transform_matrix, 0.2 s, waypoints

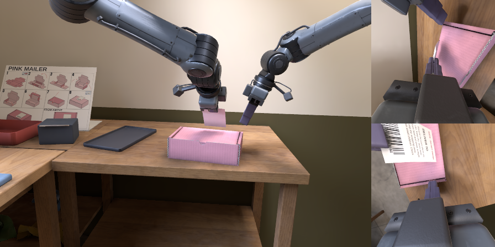R 309 -74 921, -1 37 -93, 100 2 0, 0. L 243 23 968, 81 2 -59, -59 -1 -81, 0. Base. Camera -635 -127 1130, 94 26 -24, 27 -96 2
right matrix: -0.022 1.000 -0.007 0.309 0.929 0.023 0.370 -0.074 0.370 0.002 -0.929 0.921; gripper: 0.000
left matrix: 0.024 -0.587 0.809 0.243 -1.000 -0.014 0.020 0.023 -0.001 -0.810 -0.587 0.968; gripper: 0.000
base: 0.000 0.000 0.000

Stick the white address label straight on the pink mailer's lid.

right matrix: -0.022 1.000 -0.006 0.308 0.929 0.023 0.370 -0.073 0.370 0.002 -0.929 0.921
left matrix: 0.024 -0.587 0.810 0.243 -1.000 -0.015 0.019 0.023 0.001 -0.810 -0.587 0.967
